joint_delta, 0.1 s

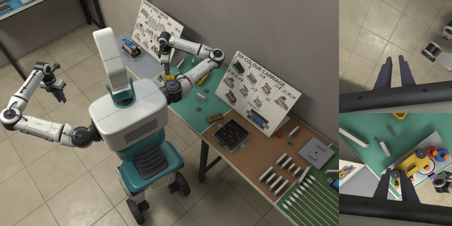R joints 89 83 -79 121 -85 99 166, 354 -375 896, 1 0 -100, -79 61 -1, 24. L joints 116 49 -108 98 107 -90 2, 470 261 937, 0 0 -100, -69 -72 0, 19. Torso joints 277. Base. Camera -701 169 2150, 51 -26 -82, -52 -85 -6

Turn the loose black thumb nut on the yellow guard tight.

R500501500498502501507476 L500500500501500500500500 B500500500
